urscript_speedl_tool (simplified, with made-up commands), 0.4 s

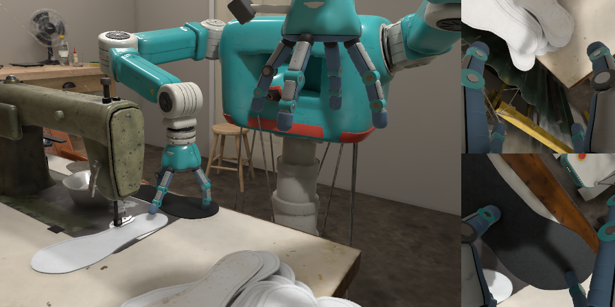R -98 336 757, 0 100 0, 86 0 -52, 104, tips 0 -60 122, 94 0 111, 0 58 122, -94 0 111. L 96 78 431, 0 100 0, -83 0 56, 126, tips 0 73 123, 73 0 123, 0 -73 123, -73 0 123. Camera 348, 0 29 96, 100 -2 0

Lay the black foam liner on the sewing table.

right: speedl(in_tool([0.000, 0.000, 0.005, 0.00, 0.00, 0.00]), a=5)
right: rq_move(75)
right: set_thumb([0.000, -0.013, 0.001])
right: set_index([0.000, 0.000, 0.000])
right: set_middle([0.000, -0.004, -0.001])
right: set_ring([0.000, 0.000, 0.000])
left: speedl(in_tool([0.000, 0.000, 0.000, 0.00, 0.00, 0.00]), a=5)
left: rq_move(0)
left: set_thumb([0.000, 0.000, 0.000])
left: set_index([0.000, 0.000, 0.000])
left: set_middle([0.000, 0.000, 0.000])
left: set_ring([0.000, 0.000, 0.000])
